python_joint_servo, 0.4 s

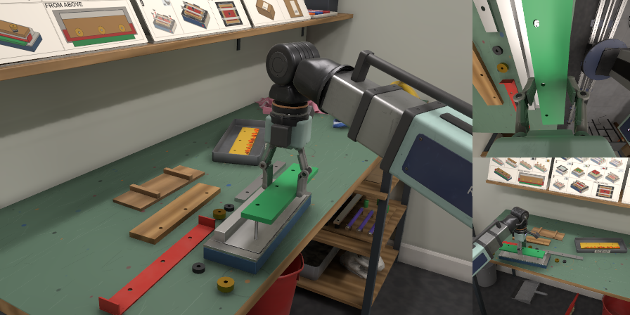R joints 19 105 50 50 0 -105 -114, 559 -176 106, 0 0 -100, -100 -8 0, 55. Torso joints 495. Base. Camera 235 565 469, 47 -81 -36, -86 -51 3
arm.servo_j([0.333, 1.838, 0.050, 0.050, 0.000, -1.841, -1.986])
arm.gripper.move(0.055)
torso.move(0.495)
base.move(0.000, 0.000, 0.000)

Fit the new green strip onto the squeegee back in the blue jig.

arm.servo_j([0.333, 1.830, 0.049, 0.049, 0.001, -1.832, -1.985])
arm.gripper.move(0.046)
